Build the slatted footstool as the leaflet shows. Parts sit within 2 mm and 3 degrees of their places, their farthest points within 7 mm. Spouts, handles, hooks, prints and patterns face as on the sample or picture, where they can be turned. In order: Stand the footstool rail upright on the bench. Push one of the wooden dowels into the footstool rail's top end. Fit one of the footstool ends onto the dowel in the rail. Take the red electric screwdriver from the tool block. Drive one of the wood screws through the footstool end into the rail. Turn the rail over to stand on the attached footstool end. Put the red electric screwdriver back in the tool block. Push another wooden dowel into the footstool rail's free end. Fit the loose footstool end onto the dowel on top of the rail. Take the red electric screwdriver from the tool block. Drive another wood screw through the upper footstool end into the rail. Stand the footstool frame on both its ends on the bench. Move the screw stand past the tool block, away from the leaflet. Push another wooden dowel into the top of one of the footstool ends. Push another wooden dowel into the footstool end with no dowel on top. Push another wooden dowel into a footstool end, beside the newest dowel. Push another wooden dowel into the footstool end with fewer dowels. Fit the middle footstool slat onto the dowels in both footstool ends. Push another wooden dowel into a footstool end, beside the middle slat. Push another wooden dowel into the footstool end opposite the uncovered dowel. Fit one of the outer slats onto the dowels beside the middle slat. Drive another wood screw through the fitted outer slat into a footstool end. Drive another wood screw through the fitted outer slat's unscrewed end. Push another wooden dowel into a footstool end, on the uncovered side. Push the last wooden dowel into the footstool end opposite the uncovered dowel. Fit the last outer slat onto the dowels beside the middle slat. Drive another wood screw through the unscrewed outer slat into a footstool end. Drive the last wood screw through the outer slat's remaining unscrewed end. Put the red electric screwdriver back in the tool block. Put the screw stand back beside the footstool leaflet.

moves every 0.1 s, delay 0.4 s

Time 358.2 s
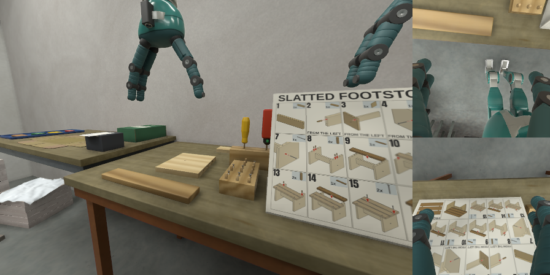C510 R562487288499600500407499537126t500425646i512574647m488574647e620441240 L480489325500600501593500463126t500575645i512426647m488426647e408443312 E522510

hold
R500496500e500502502 L500496500
R500488499501500500500e500504504 L500488499501500500500e501502503
R500480499e499499504 L500479499e502501504
R499474499501500499500e496492503 L499474499501500499500e502493501
R499470499501500499500e494489502 L500471499e502487499
R500474499e495488499 L500475499e504487498
R500479500e495486496 L500479500e503486496
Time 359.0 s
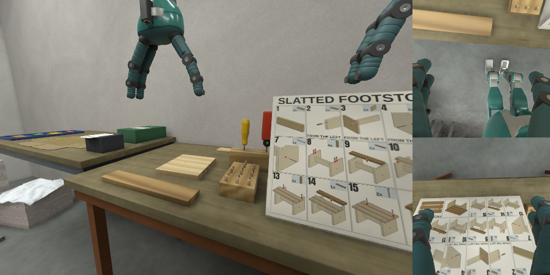C510 R562486287499600501407499537126t500425646i512574647m488574647e620445240 L480488324500600502593501463126t500575645i512426647m488426647e408446312 E522510

R500482500e494486495 L500482500e502486494
R500482500e492488494 L500481500e503486493
R500487501e491491493 L500487501e504489492
R501498502498500500500e492499495 L501498502499500501500e504496493
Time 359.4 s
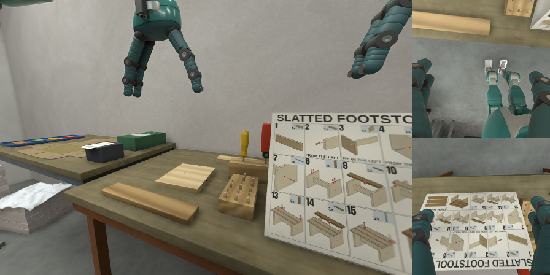C510 R561485285500600503407499537126t500425646i512574647m488574647e617451239 L479487322501600502593500463126t500575645i512426647m488426647e409453310 E522510

R501505502e495507500 L502506502498500501500e504503498
R501506502499500501500 Le502505501
hold
hold
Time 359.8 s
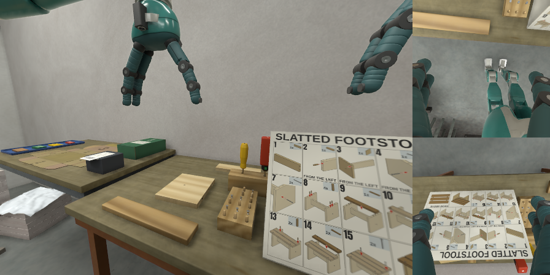C510 R561490284500600502407499537126t500425646i512574647m488574647e613457236 L478492321501600502593500463126t500575645i512426647m488426647e410458306 E522510

L499497499
E493504
E471517
E442533
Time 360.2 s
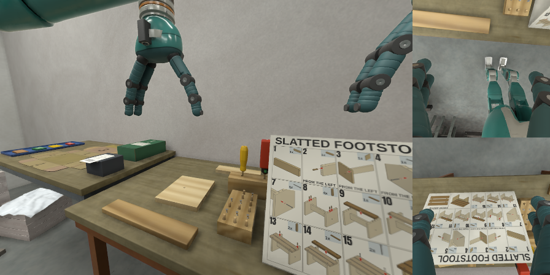C510 R561495285499600500407499537126t500425646i512574647m488574647e612462235 L479497322500600500593500463126t500575645i512426647m488426647e411462305 E522510

E422544
E423544
E446531
hold
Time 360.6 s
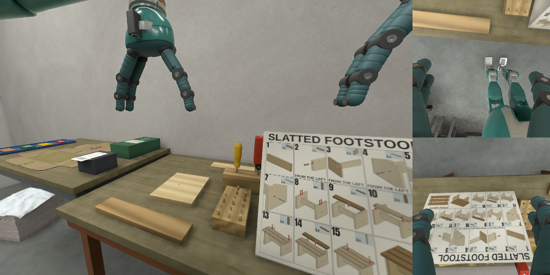C511 R559494287499600501406499534126t500425646i512574647m488574647e612462239 L475496321500600501594500467126t500575645i512426647m488426647e408462302 E520511

hold
hold
hold
hold
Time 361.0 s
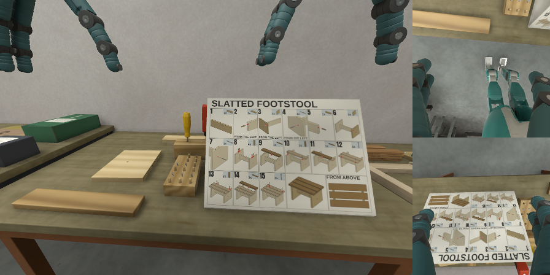C521 R536490302499600500400499502126t500425646i512574647m488574647e602457274 L446491308500600501600500498126t500575645i512426647m488426647e388457269 E501521

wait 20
B505498500
B516496500
B528492499
B540489498
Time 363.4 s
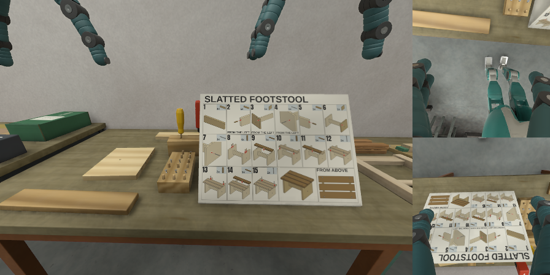C522 R535489303499600500400499500126t500425646i512574647m488574647e601457276 L445491307500600501600500501126t500575645i512426647m488426647e387457266 E500522

B549486498
B556485499
B560483499
B561483498
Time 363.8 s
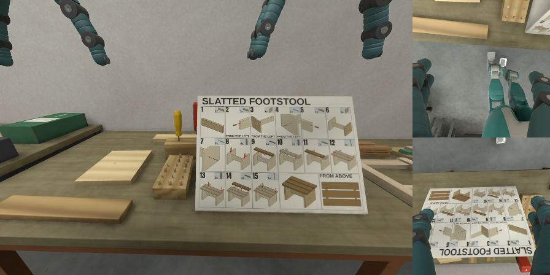C522 R535489303499600501400499500126t500425646i512574647m488574647e600457275 L445491307500600501600500501126t500575645i512426647m488426647e387457265 E500522

B560483498
B558484498
B553485498
B545487499
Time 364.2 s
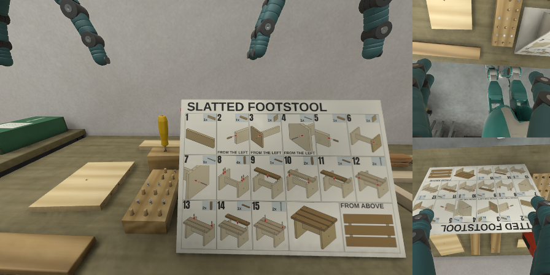C522 R535489303499600500400499500126t500425646i512574647m488574647e600457273 L445491307500600501600500501126t500575645i512426647m488426647e386457263 E500522

B534490499
B523494499
B511497499
hold
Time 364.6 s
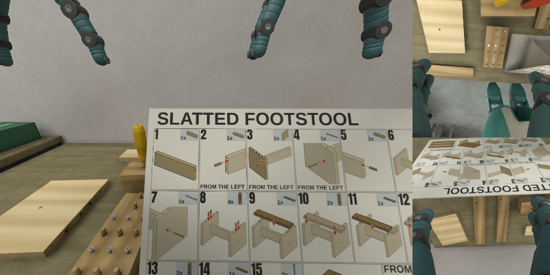C522 R535489303499600500400499500126t500425646i512574647m488574647e600457273 L445491307500600500600500501126t500575645i512426647m488426647e387457263 E500522

hold
hold
hold
hold
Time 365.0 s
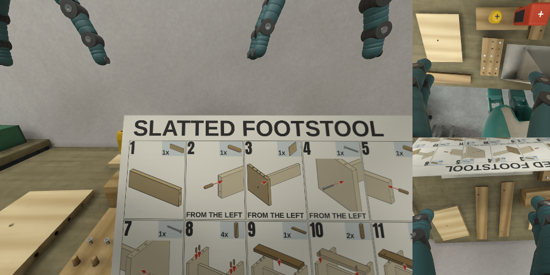C522 R535489303499600500400499500126t500425646i512574647m488574647e601457276 L445491307500600500600500501126t500575645i512426647m488426647e387457266 E500522

hold
hold
R506508503500496500500t500501500i500499500m500499500e506499496
R513518507500491500500t500510500i500490500m500490500e513498491
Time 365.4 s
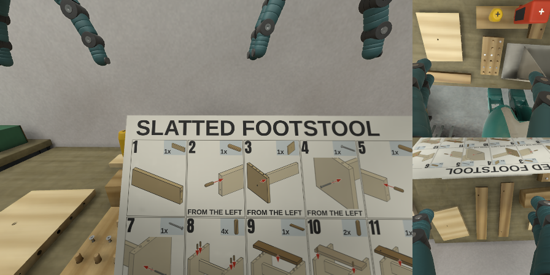C522 R535489303499600500400499500126t500425646i512574647m488574647e601457276 L445491307500600501600500501126t500575645i512426647m488426647e387457266 E500522

R520528511500487500500t500512500i500488500m500488500e518498488
R525533513500484500500t500511500i500489500m500489500e519505488
R527536513500483500500t500508499i500490499m500490499e518514490
R526535514500483500500t500506500i500496500m500496500
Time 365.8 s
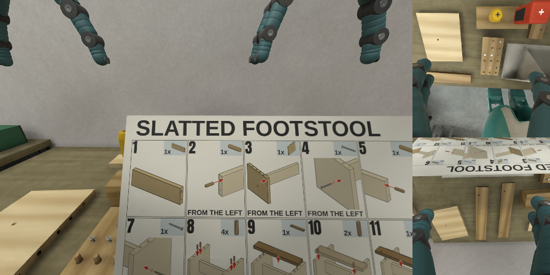C522 R536492304499600500400499496126t500426646i512573647m488573647e602457276 L445491307500600501600500501126t500575645i512426647m488426647e387457266 E500522

R526536514500483500500t500505500i500496500m500496500
R527535514500482500500t500500501i500496500m500496500
R527536514500482499500t500518502i500481501m500481501
R526536514501482499500t500502500i500499500m500499500
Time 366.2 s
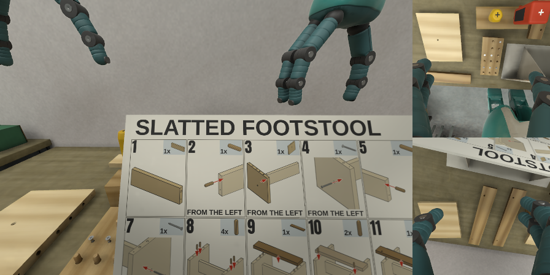C522 R545504309499600500403499475104t500438646i512560647m488560647e610459271 L445491307500600501600500501126t500575645i512426647m488426647e387457267 E500522

R526535514501482500500t500518499i500488500m500488500
R526535514500483500500t500493498i500508499m500508499
R526536514500483500500
R525535514500483500500
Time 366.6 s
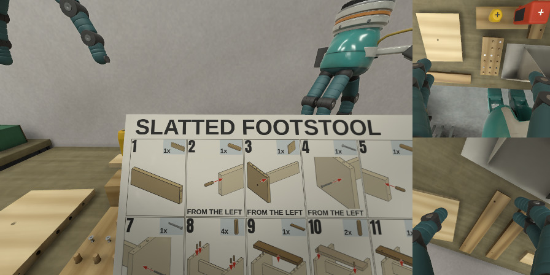C522 R558521316500600499415499448082t500449647i512548647m488548647e615466267 L445490307500600501600500501126t500575645i512426647m488426647e387457267 E500522

R521529511500485500500
R516521508501489499500
R508511504501494499500
hold
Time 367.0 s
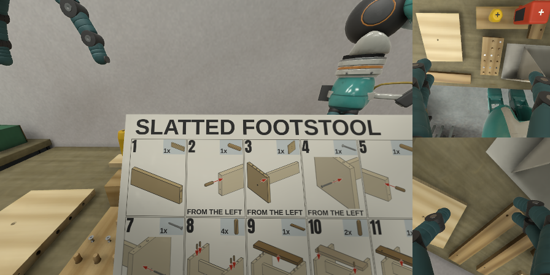C522 R570537322499600500431499428088t500447646i512552647m488552647e618473265 L445491307500600501600500501126t500575645i512426647m488426647e387457267 E500522

R500500500
hold
B500500501
B502503507
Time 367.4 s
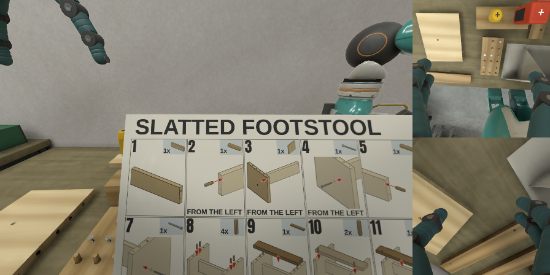C522 R575545325500600500441500419093t500444646i512554647m488554647e618477264 L445491307500600501600500501126t500575645i512426647m488426647e387457267 E500522

B506509518
B511515532
B515521544
B518526554
B520530563
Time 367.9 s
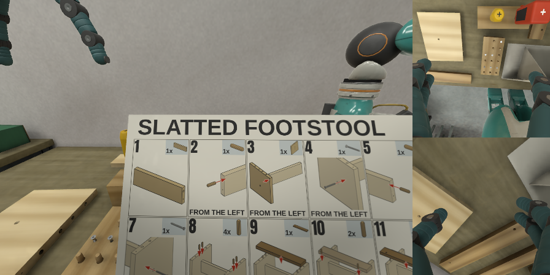C522 R575545325500600500441500419093t500444646i512554647m488554647e618477263 L445490307499600501600501501126t500575645i512426647m488426647e388457267 E500522

B522533570
B523535574
B524536576
B523535574
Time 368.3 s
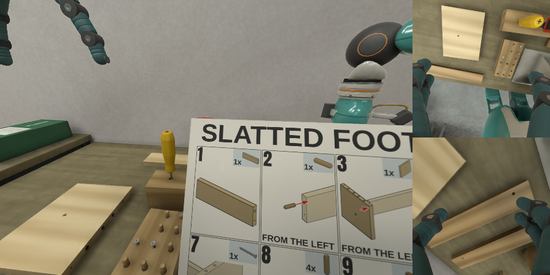C522 R575545325500600500441500419093t500444646i512554647m488554647e621477260 L445491307500600501600500501126t500575645i512426647m488426647e390457268 E500522

B522533570
B520531565
B518527557
B515522548
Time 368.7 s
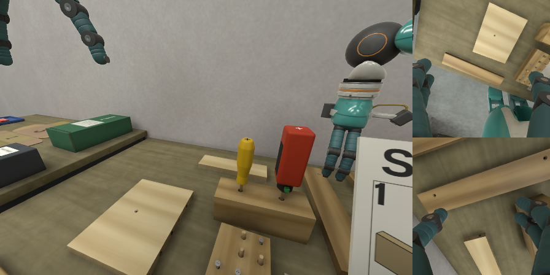C522 R575545325500600500441500419093t500444646i512554647m488554647e622477259 L445491307500600501600500501126t500575645i512426647m488426647e391456268 E500522

B512516536
B508511523
B503505510
hold
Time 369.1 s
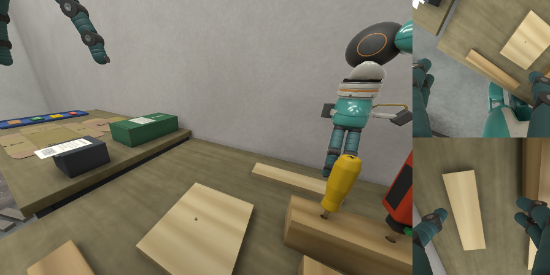C522 R575545325501600500441500419093t500444646i512554647m488554647e621477261 L445491307500600501600500501126t500575645i512426647m488426647e390457267 E500522

hold
hold
hold
hold
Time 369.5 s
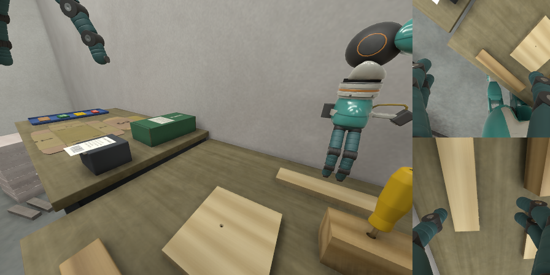C522 R575545325501600500441500419093t500444646i512554647m488554647e618477264 L445491307500600501600500501126t500575645i512426647m488426647e388457266 E500522

hold
hold
R504508505
R508516510
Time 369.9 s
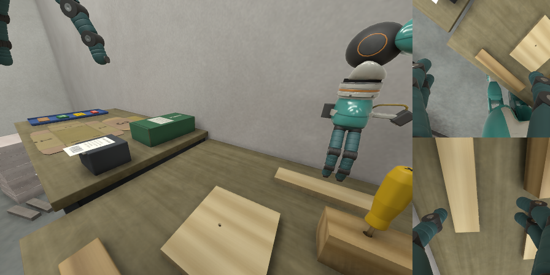C522 R575545325500600500441500419093t500444646i512554647m488554647e618477264 L445491307500600501600500501126t500575645i512426647m488426647e387457267 E500522

R512525515
R514529518
R513526516
R510519512
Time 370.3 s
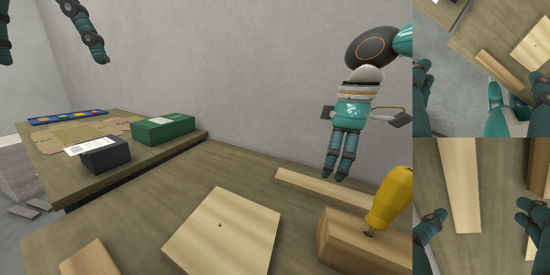C522 R576546326500600500441501419093t500444646i512554647m488554647e618478264 L445491307500600501600500501126t500575645i512426647m488426647e387457267 E500522

R505510506
R501504502
hold
hold
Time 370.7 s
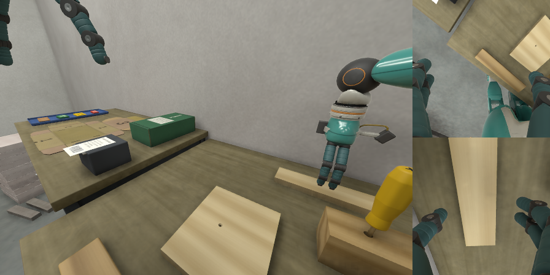C522 R582558333500600500441500419093t500444646i512554647m488554647e614484267 L445491307500600501600500501126t500575645i512426647m488426647e387457267 E500522

R500506500
R500512501
R500516500
R500516500
R500515500
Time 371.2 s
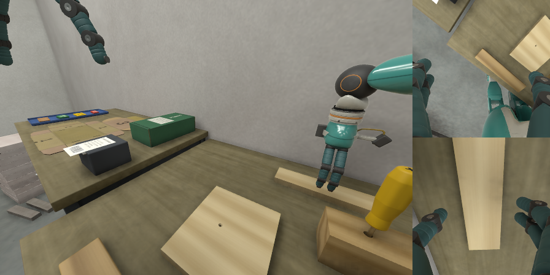C522 R582560335500600500441500419093t500444646i512554647m488554647e613485267 L445491307500600501600500501126t500575645i512426647m488426647e387457267 E500522

R500512500
R500508500
R500506500
R500503500
